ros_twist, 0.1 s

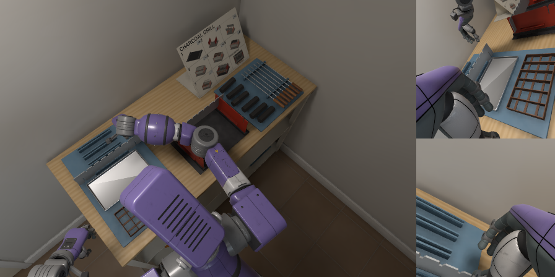R 682 -4 162, -1 1 -100, 100 -4 -1, 30, tips 15 24 124, 24 70 125, 6 69 125, -10 40 66. L 319 291 253, 0 0 -100, -82 58 0, 30, tips 15 -24 124, 23 -69 126, 6 -70 125, -10 -40 66. Base. Camera 12 44 1222, 36 -28 -89, -59 -81 1

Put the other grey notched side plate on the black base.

right_twist: {linear: {x: 0.000, y: 0.000, z: 0.000}, angular: {x: 0.00, y: 0.00, z: 0.00}}
right_gripper: {position: 0.030}
right_thumb: {thumb_x: 0.000, thumb_y: 0.000, thumb_z: 0.000}
right_index: {index_x: 0.000, index_y: 0.000, index_z: 0.000}
right_middle: {middle_x: 0.000, middle_y: 0.000, middle_z: 0.000}
right_ring: {ring_x: 0.000, ring_y: 0.000, ring_z: 0.000}
left_twist: {linear: {x: 0.000, y: 0.000, z: 0.000}, angular: {x: 0.00, y: 0.00, z: 0.00}}
left_gripper: {position: 0.030}
left_thumb: {thumb_x: 0.000, thumb_y: 0.000, thumb_z: 0.000}
left_index: {index_x: 0.000, index_y: 0.000, index_z: 0.000}
left_middle: {middle_x: 0.000, middle_y: 0.000, middle_z: 0.000}
left_ring: {ring_x: 0.000, ring_y: 0.000, ring_z: 0.000}
cmd_vel: {linear: {x: -0.017, y: 0.069}, angular: {z: 0.41}}
